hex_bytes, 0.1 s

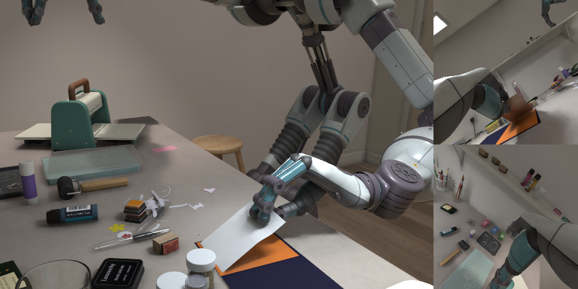R -333 -3 957, 0 100 0, -80 0 -60, 119, tips 21 -14 152, 30 130 154, 6 130 155. L 78 297 588, -79 48 -38, 45 88 17, 0, tips 22 -51 153, 30 -67 154, 6 -66 154. Camera 1107, 0 29 96, 100 0 0

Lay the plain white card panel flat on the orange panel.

7FF80080080080080000080080080080080080080080080080384B80E7CF7FA80DFFF800800800800800800800800800
